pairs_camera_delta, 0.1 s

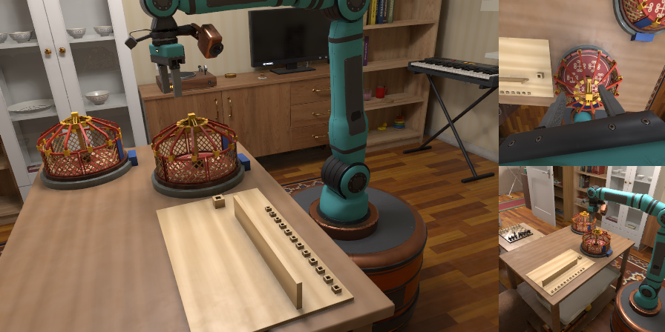R -209 -203 1013, 6 91 41, -59 -30 75, 60. Base. Camera 489, -6 -91 -40

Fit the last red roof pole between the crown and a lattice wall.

position x=+59 y=-36 z=+13 rotation rx=+0.0 ry=+0.1 rz=-0.1 grip=+1 | base forward=+0 left=+0 turn_left=+0.0
